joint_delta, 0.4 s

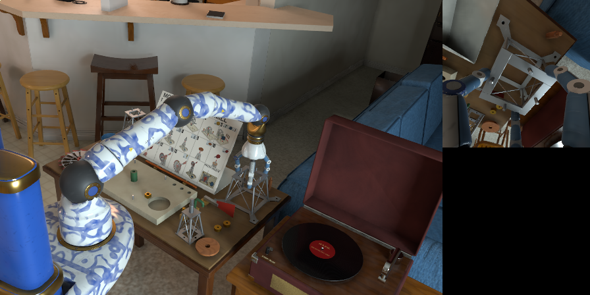R joints 20 64 -20 48 20 70 66, 617 -301 131, 1 0 -100, -22 -98 0, 105, tips 0 -56 147, 55 30 147, -55 30 147. Torso joints 539. Base. Camera -656 -641 1009, 81 30 -51, 39 -92 8

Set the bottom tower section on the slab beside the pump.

R496451488509495546530485t500509500i481492500m520492500 B500500500
